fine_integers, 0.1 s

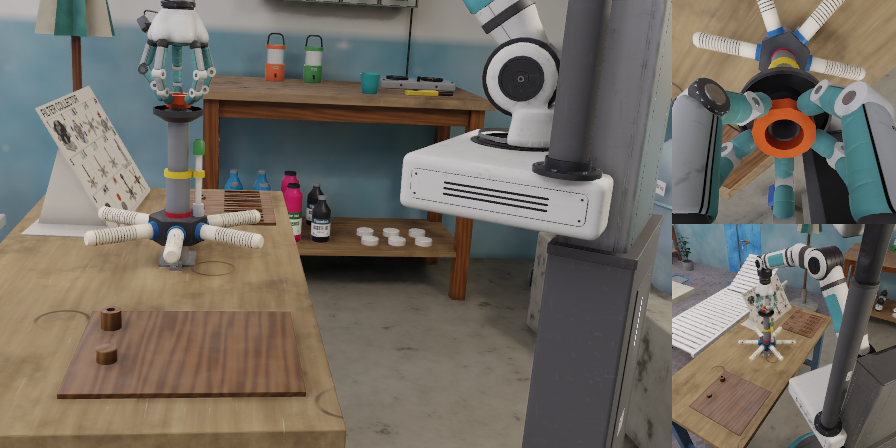R 650 111 304, 0 0 -100, -92 -40 0, 44, tips 0 -29 145, 29 -9 146, 17 25 146, -18 25 146, -29 -9 146. Base. Camera -267 1235 482, 44 -85 -27, -88 -47 6
64993,11091,30422,26252,-17173,-17,4373,0,-2928,14499,2880,-890,14560,1743,2454,14551,-1751,2462,14569,-2901,-860,14575,0,0,0

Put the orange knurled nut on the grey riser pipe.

64976,11092,30131,26248,-17191,15,2981,0,-2533,14400,2282,-594,14361,1343,1850,14351,-1350,1857,14368,-2201,-563,14376,7,-13,0
